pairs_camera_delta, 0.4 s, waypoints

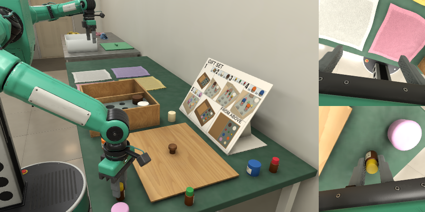R -114 239 686, -1 91 41, -40 38 -84, 25. L -431 -421 1513, -2 91 42, 52 37 -77, 110. Base. Camera 544, 1 -91 -42

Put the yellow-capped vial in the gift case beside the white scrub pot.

R: position x=+2 y=-103 z=-39 rotation rx=+0.1 ry=+0.0 rz=+0.0 grip=-25 | L: position x=+0 y=+0 z=+0 rotation rx=-0.1 ry=+0.0 rz=+0.0 | base forward=+0 left=+0 turn_left=+0.0
